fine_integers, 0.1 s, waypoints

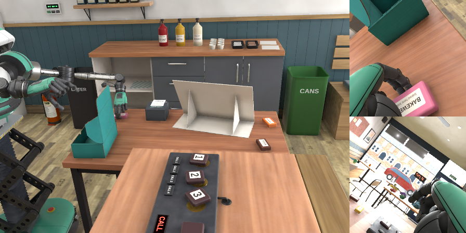R 532 -303 387, 68 12 -72, 71 12 70, 55, tips 15 -1 124, 15 94 125, 6 43 74, -10 40 66, -21 39 60. L 548 334 16, 1 0 -100, -6 100 0, 44, tips 15 -17 124, 23 -76 125, 6 -76 125, -10 -40 62, -21 -40 55. Base. Camera 1001 -1383 814, -6 90 -43, 100 5 -5
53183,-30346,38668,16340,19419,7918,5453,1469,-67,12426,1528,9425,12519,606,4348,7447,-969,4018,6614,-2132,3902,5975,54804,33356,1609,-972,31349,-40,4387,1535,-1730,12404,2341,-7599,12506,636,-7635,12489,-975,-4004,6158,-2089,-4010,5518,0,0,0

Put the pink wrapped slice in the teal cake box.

53158,-30382,38666,16210,19533,7921,5427,1481,-114,12401,1511,9305,12607,607,4330,7380,-960,4066,6590,-2148,3970,5928,54863,33332,1683,-1002,31364,-15,2928,1618,-2838,12269,2283,-6959,12415,638,-7015,12329,-975,-4004,5858,-2089,-4010,5318,1,-31,-3
